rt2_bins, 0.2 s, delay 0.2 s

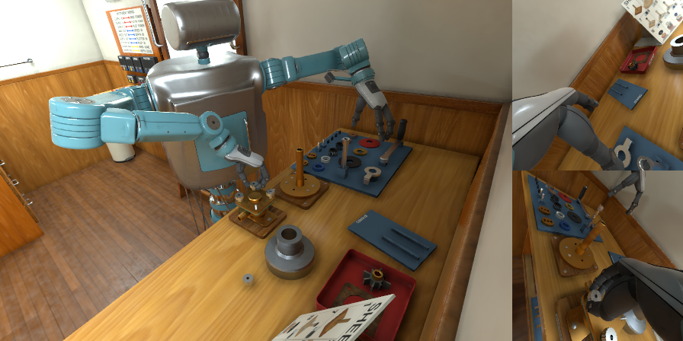R 354 8 937, 0 -1 -100, 54 84 -1, 16, tips 15 32 124, 24 63 125, 6 64 124. L 444 356 1052, 0 0 -100, -100 0 0, 96, tips 15 12 123, 24 -106 124, 6 -106 125. Base. Camera 959 -231 1397, -78 33 -54, 44 89 -9

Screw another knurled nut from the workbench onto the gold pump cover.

0 128 128 128 127 128 44 252 128 132 126 128 126 127 128 127 127 128 128 128 128 128 128 0 128 128 128 128 128 128 128 128 128 128 128 128
